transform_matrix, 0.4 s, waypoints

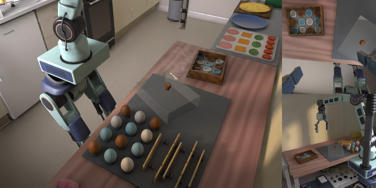R 449 231 319, -2 5 -100, 33 -94 -5, 138. Base. Camera 737 -643 720, -36 65 -67, 87 49 0
matrix: 0.942 0.335 -0.024 0.449 0.336 -0.941 0.045 0.231 -0.008 -0.051 -0.999 0.319; gripper: 0.138
base: 0.000 0.000 0.000

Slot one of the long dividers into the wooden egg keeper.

matrix: 0.750 0.661 -0.009 0.564 0.660 -0.748 0.068 0.123 0.038 -0.056 -0.998 0.279
